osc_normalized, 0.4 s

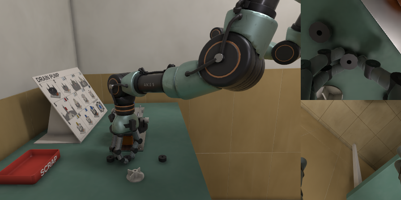R 494 -284 175, 0 0 -100, 0 100 0, 126, tips 0 -75 146, 12 74 147, -12 74 147. L 448 356 17, 0 1 -100, -2 -100 -1, 16, tips 0 17 145, 12 -17 146, -12 -16 146. Base. Camera -32 699 349, 71 -66 -24, -69 -72 -3

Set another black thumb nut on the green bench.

[0.000, 0.000, 0.000, 0.000, 0.000, 0.000, -1.00, 0.000, 0.000, 0.000, 0.000, 0.000, 0.000, 0.000, 0.000, 0.000, 0.001, 0.002, 0.002, 0.000, 0.000, 0.000, 0.62, 0.000, 0.103, 0.034, 0.000, -0.097, 0.027, 0.000, -0.084, 0.023, 0.000, 0.000, 0.000]
